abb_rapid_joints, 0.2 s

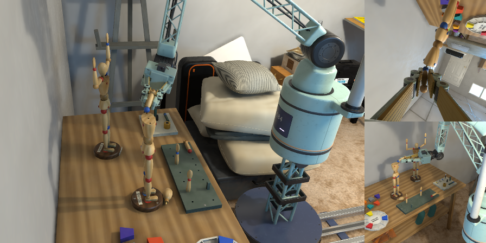R joints 14 53 118 97 87 -5, 798 156 381, 37 93 -3, -91 35 -23, 16. Torso joints 229. Camera 1000 1130 889, -27 -82 -50, -96 28 7
MoveAbsJ [13.8,53.4,118.0,97.4,87.4,-4.9], vmax, fine, tool0;
g_MoveTo 16.4;
Set_torso [229.3];

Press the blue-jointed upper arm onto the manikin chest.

MoveAbsJ [13.8,53.7,117.9,97.3,87.1,-4.8], vmax, fine, tool0;
g_MoveTo 0.4;
